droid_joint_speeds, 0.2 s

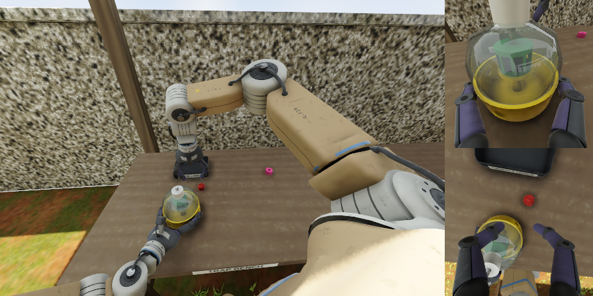R joints 114 20 -117 82 -74 18 -90, 474 -241 120, 7 -4 -100, -50 -87 0, 50, tips 0 -34 145, 0 33 146. L joints 81 -10 -147 84 37 -42 -172, 426 -152 37, 55 -78 -29, -82 -58 0, 126, tips 0 67 147, 0 -76 146. Torso joints 456. Base. Head -41 35. Camera 93 -59 542, 62 -54 -58, -66 -75 0

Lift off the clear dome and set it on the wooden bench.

[0.59, -0.32, -0.14, 0.64, 0.20, 0.18, 0.86, 0.60, 0.000, 0.000, 0.000, 0.000, 0.000, 0.000, -0.01, 0.00, 0.00, -0.01, 0.00, 0.00, 0.00, 0.12, 0.000, 0.000, 0.000, 0.000, 0.000, 0.000, 0.001, 0.000, 0.000, 0.00, 0.00, 0.00]
